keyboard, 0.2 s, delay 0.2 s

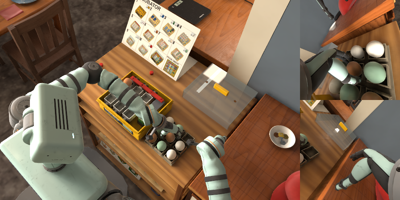R 255 1005 423, 0 100 0, 68 0 74, 81, tips 12 -9 103, 18 87 105, 3 88 105. L 95 1112 525, 0 100 0, -100 0 -1, 55, tips 12 -5 104, 18 -73 106, 3 -73 105. Base. Camera 1999, 0 84 55, 100 0 0

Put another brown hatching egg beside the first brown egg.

L> x7 thumb 0 -6 0 index 0 5 0 middle 0 5 0
